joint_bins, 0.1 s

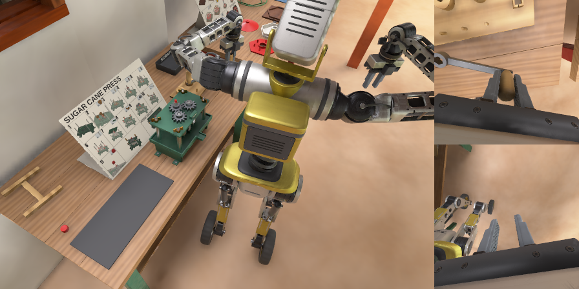R joints 132 77 -113 123 -73 100 20, 331 -320 308, 0 0 -100, 43 -90 0, 30. L joints 62 44 -57 86 -111 101 90, 500 276 151, 0 0 -100, 83 -56 0, 23. Torso joints 453. Base. Camera -652 20 975, 60 15 -79, 30 -95 5

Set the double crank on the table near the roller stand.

128 128 128 128 128 128 128 69 127 120 126 127 125 128 139 0 128 128 128 128
